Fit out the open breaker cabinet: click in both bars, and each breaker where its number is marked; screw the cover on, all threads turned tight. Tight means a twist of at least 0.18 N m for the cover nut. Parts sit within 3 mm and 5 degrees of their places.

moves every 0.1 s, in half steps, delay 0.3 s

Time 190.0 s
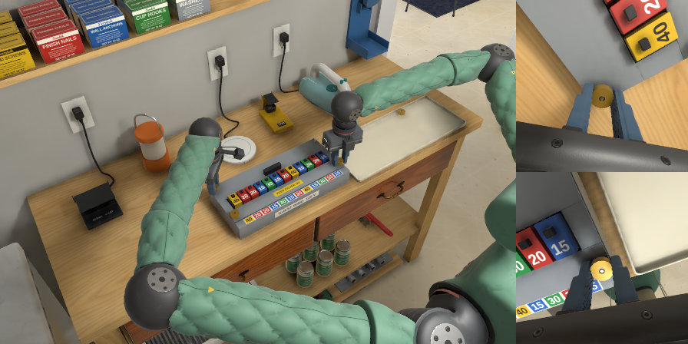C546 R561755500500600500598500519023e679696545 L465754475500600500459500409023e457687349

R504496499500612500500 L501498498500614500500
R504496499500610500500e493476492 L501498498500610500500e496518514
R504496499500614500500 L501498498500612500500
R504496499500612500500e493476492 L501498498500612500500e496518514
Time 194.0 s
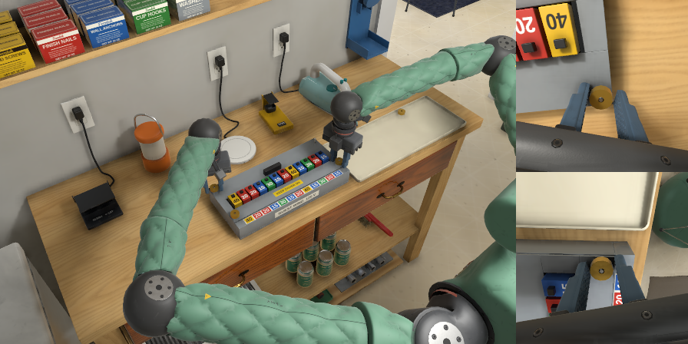C546 R561755500500600500585500448031e679691544 L465755475501600500409501459031e456691348

R502496499498390501500e492530507 L504494501501388502500e505482517
R502498499500390500500 L504496499501390502500
R502498499500388500500 L502496499500390500500e507482517
R504498499500390500500e493528506 L502498499500390500500
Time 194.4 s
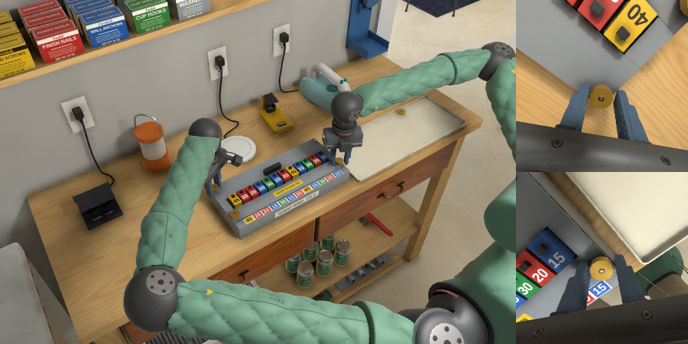C546 R561755500500600500596500529031e679697546 L465755475500600500470500405031e458687349

R504496499500386500500 L502496499500386500500
R504498499500386500500 L504494499500386500500
R502498499500390500500e491528505 L504496499500388500500e508484519
R502498499500410500484 L502496499500410500484
